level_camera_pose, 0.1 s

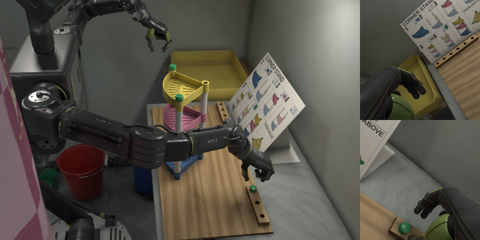R 269 865 877, 1 100 0, 99 -1 12, 37, tips 15 21 124, 24 73 125, 6 73 125, -10 40 66, -21 39 59. L -74 664 1421, 0 100 0, -99 0 -11, 35, tips 15 -22 124, 23 -71 125, 7 -71 125, -10 -40 66, -21 -39 60. Base. Camera 957, 1 59 81, 100 -2 0
R567716469501600500599499512037t500500500i500500500m500500500r500500500l500500500 L482666605500600500401500489035t500500500i500500500m500500500r500500500l500500500 B500500500

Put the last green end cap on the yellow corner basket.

R567718469501600500599499512037t500501500i499500500l500500499
